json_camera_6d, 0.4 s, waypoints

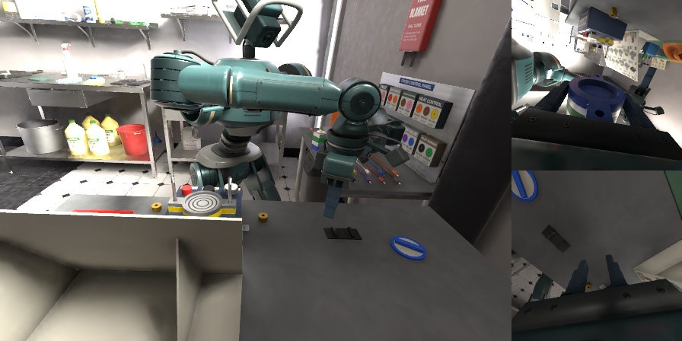R 151 71 489, -5 89 45, -44 39 -81, 34. L 236 -79 691, -92 18 -36, 40 43 -81, 94. Base. Camera 1253, 5 -89 -45
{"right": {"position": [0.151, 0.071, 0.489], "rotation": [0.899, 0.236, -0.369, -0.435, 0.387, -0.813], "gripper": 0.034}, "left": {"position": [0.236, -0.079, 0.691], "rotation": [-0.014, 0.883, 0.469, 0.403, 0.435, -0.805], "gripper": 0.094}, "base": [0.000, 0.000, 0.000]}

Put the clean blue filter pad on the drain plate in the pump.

{"right": {"position": [0.149, 0.070, 0.489], "rotation": [0.899, 0.233, -0.371, -0.436, 0.387, -0.812], "gripper": 0.034}, "left": {"position": [0.234, -0.081, 0.690], "rotation": [-0.014, 0.886, 0.464, 0.410, 0.428, -0.806], "gripper": 0.084}, "base": [0.023, 0.021, 0.122]}
